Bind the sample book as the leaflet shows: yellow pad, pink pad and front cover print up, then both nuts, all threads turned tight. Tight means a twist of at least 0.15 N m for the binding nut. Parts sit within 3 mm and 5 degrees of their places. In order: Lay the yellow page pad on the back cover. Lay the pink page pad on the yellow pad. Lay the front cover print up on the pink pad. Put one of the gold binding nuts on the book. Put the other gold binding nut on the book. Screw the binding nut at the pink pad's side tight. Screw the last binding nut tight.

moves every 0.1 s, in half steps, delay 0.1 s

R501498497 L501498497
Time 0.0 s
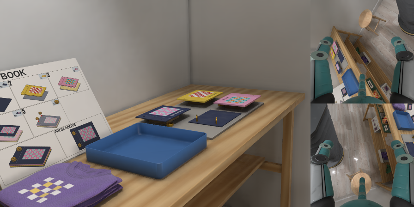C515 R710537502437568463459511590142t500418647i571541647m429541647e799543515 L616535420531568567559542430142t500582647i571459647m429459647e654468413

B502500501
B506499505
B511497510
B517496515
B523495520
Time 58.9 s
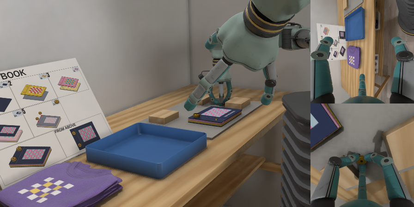C515 R568600628500600501508499600019t500483646i513507645m483510646e638536619 L532535413476568569591541491142t500582647i571459647m429459647e564468434

R495436467500480500500t500508497i492496496m511492494
R487448437500460500500i491496496
R478468405500438500500
R473484386500426500500
R472494377500420500500
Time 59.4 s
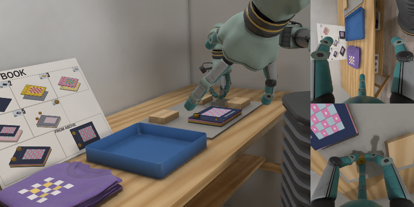C515 R566590620500600501488499599020t500482646i513507646m483510646e637535619 L532535413476568569591542491142t500582647i571459647m429459647e564468434

R470496376500418500500e445498496 Le497504502
R470496376499418498500e435496493
R470496376499418498500
R472496375499418498500
R472498377500420500500
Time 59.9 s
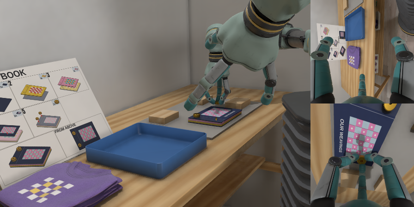C515 R559590596500600501437499578020t500482646i513507646m483510646e625535618 L532535413476568569591541491142t500582647i571459647m429459647e564468434

R474498388500426500500
R478498402500436500500m510491495
R483502423497450499500
R489506443497464499500
R495506467498478501500
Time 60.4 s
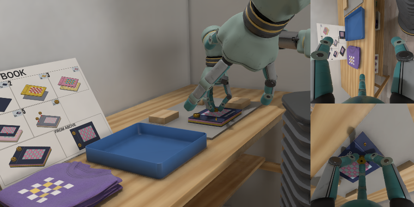C515 R553590570500600501404500528020t500482646i513508646m482510647e608535613 L532535413476568569591541491142t500582647i571459647m429459647e564468434

Rt500509496i493495496m512492494
hold
hold
hold
hold
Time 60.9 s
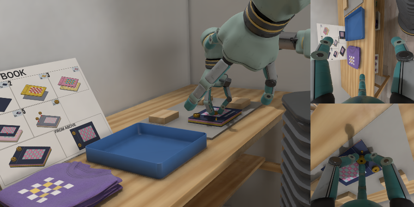C515 R552591566500600500402500519020t500482646i513507646m482510647e605535612 L532535413476568569591541491142t500582647i571459647m429459647e565468434

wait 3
R502498496
R503498493
R505498489502500499500
R506498487
R504498485
R503500486
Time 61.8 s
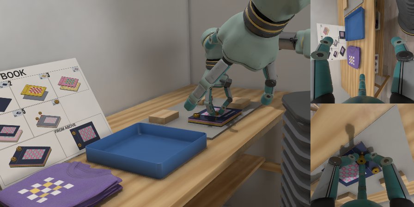C515 R553591565500600500402500519020t500482646i513507646m482510647e604535612 L532535413476568569591541491142t500582647i571459647m429459647e564468434

R504502488
R504504492
R504506495
R502508496
R501510497t499509496i494496497
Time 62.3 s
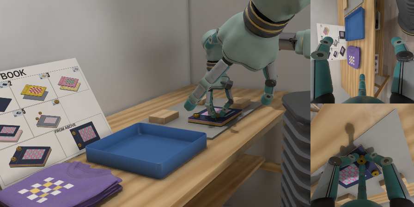C515 R553593563500600500402500519020t500482646i513507646m482510647e603536612 L532535413476568569591541491142t500582647i571459647m429459647e564468434

R501510497
R502506499
R502502499
Rt499510495i492495496m513491493
Rt499511494i491494495m514490492
R502498499t499513494i488493494m516489491
Rt499513494
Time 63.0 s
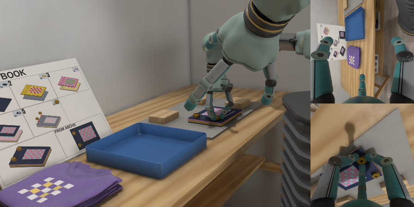C515 R553595563500600500402500519019t500483646i513507646m483510646e603537612 L532535413476568569591541491142t500582647i571459647m429459647e564468434

Rt499513494
Rt499513494
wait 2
R502496499500518500500
R502498499500538500500
R500498500500572500500
R500498500500600500500
R500498500500618500500
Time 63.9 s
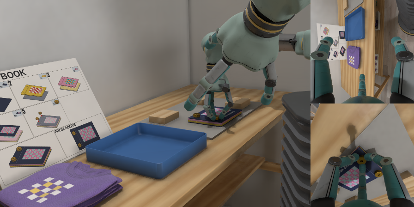C515 R553595563500600500408500538019t500483646i514507646m483510646e603538611 L532535413476568569591541491142t500582647i571459647m429459647e564468434

R501500502500624500500t499509496i494497497m511490494
R501500502500626500500t499510495i492496496m512489492
R501500502500628500500t499512495i490495495m514488492
R501500502501628502500t499513494i487494494m515487491
R501500502501628502500t499513494
